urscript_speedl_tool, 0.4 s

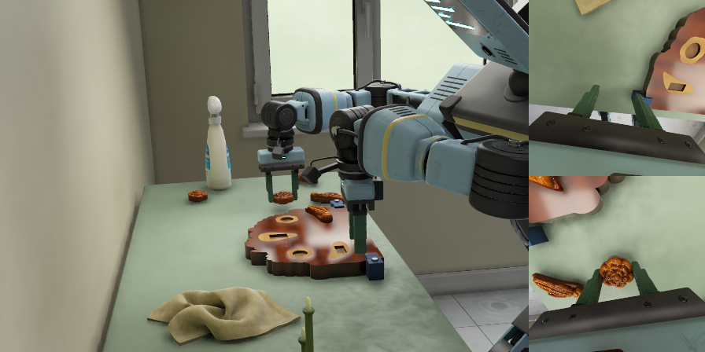R 21 531 1722, 1 100 -1, -99 1 -14, 51. L 147 460 1203, 1 100 1, 0 -1 100, 60. Base. Camera 568, -1 27 96, 100 5 0

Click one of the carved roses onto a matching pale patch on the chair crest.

speedl(in_tool([0.145, 0.015, -0.142, 0.00, -0.02, 0.04]), a=5) # right
rq_move(159) # right
speedl(in_tool([0.000, 0.000, 0.000, 0.00, 0.00, 0.00]), a=5) # left
rq_move(116) # left
set_base([0.000, 0.000, 0.000])
